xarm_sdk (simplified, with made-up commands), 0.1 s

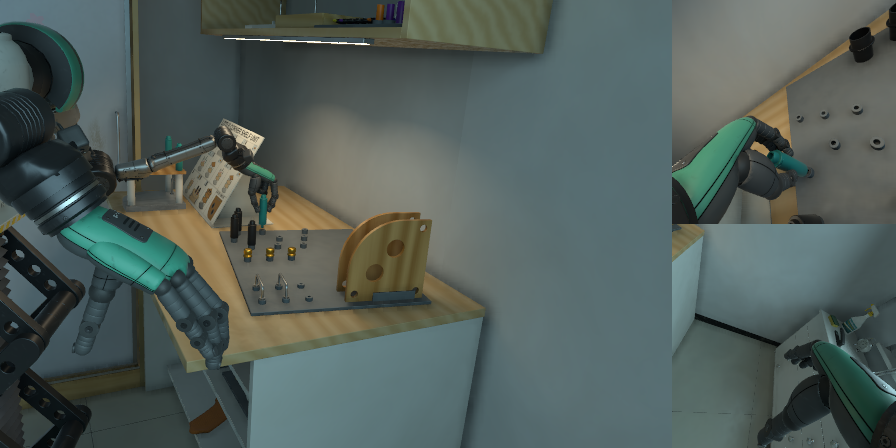R 402 -548 1035, 0 0 -100, 100 0 0, 96, tips 15 -12 123, 21 106 124, 4 106 125, -13 107 122, -28 104 102. L 511 478 887, 4 2 -100, -89 -45 -5, 15, tips 15 -30 124, 23 -61 125, 6 -60 125, -10 -41 57, -22 -41 52. Base. Camera 494 -1023 1303, 14 95 -29, 99 -12 8
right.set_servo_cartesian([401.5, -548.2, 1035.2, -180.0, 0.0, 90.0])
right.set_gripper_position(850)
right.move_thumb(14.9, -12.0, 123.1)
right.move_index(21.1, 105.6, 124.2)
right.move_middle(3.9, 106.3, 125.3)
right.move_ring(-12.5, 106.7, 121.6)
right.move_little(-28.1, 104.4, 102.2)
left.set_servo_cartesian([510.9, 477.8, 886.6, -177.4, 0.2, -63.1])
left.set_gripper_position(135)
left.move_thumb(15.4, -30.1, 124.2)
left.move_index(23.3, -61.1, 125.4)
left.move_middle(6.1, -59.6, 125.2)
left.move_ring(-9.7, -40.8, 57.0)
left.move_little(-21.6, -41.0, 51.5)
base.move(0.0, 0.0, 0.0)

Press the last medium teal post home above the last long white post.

right.set_servo_cartesian([401.2, -548.4, 1035.2, -180.0, 0.0, 90.0])
left.set_servo_cartesian([498.5, 483.9, 920.3, -177.4, 0.2, -61.1])
left.set_gripper_position(2)
left.move_thumb(16.5, -40.1, 122.2)
left.move_index(23.3, -56.1, 124.4)
left.move_middle(5.9, -54.5, 123.2)
left.move_ring(-9.8, -41.0, 56.8)
left.move_little(-21.5, -41.7, 51.0)
